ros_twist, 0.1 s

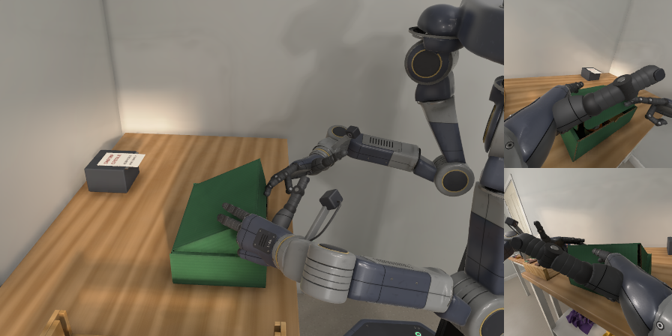R 371 -11 102, 1 85 -53, 90 22 37, 96, tips 123 11 37, 32 135 106, 1 133 118, -9 33 68, -19 34 62. L 457 139 129, -6 -79 -60, -94 25 -23, 96, tips 123 -11 37, 30 -133 108, 5 -135 116, -9 -33 67, -19 -34 62. Base. Camera 458 761 608, 4 -87 -48, -100 -5 2

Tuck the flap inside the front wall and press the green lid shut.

right_twist: {linear: {x: 0.011, y: 0.003, z: -0.044}, angular: {x: 0.00, y: 0.00, z: 0.00}}
right_gripper: {position: 0.096}
right_thumb: {thumb_x: 0.000, thumb_y: 0.000, thumb_z: 0.000}
right_index: {index_x: 0.000, index_y: 0.000, index_z: 0.000}
right_middle: {middle_x: 0.024, middle_y: 0.022, middle_z: -0.018}
right_ring: {ring_x: 0.000, ring_y: 0.000, ring_z: 0.000}
right_little: {little_x: 0.000, little_y: 0.000, little_z: 0.000}
left_twist: {linear: {x: -0.018, y: 0.012, z: -0.011}, angular: {x: 0.28, y: -0.06, z: -0.08}}
left_gripper: {position: 0.096}
left_thumb: {thumb_x: 0.000, thumb_y: 0.000, thumb_z: 0.000}
left_index: {index_x: 0.000, index_y: 0.000, index_z: 0.000}
left_middle: {middle_x: 0.000, middle_y: 0.000, middle_z: 0.000}
left_ring: {ring_x: 0.000, ring_y: 0.000, ring_z: 0.000}
left_little: {little_x: 0.000, little_y: 0.000, little_z: 0.000}
cmd_vel: {linear: {x: 0.000, y: 0.000}, angular: {z: 0.00}}
